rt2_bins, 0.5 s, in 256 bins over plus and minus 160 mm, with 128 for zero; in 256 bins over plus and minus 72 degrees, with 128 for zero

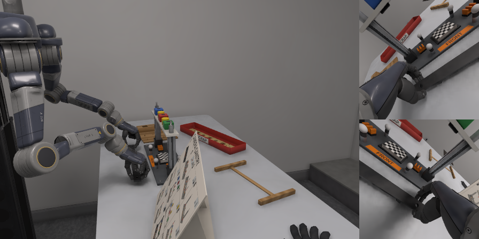R 410 -84 783, 0 -1 -100, 100 0 0, 25, tips 15 25 124, 24 65 126, 6 65 125, -9 40 60, -21 39 54. L 416 265 783, 0 0 -100, -100 2 0, 25, tips 15 -24 124, 24 -64 125, 6 -64 125, -10 -40 60, -21 -40 54. Base. Camera 338 -1142 1340, 23 93 -29, 97 -24 -2

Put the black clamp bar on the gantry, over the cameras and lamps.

0 129 128 157 128 128 128 227 128 128 128 128 128 128 128 128 128 127 129 126 128 129 127 129 128 157 128 128 128 229 128 128 128 128 128 128 128 128 128 127 127 127 128 127 126 128 128 128
